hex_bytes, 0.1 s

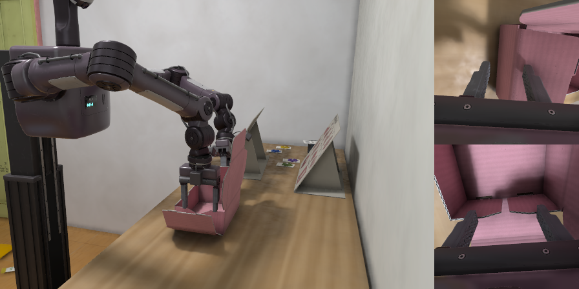R -43 418 999, 1 100 0, 97 -1 -26, 81. L 37 406 1250, 2 86 -51, -22 -49 -84, 45. Base. Camera 503, 0 23 97, 100 -2 0

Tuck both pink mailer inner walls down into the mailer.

8008008008008008004247E783E84881E8A27FB972800800800
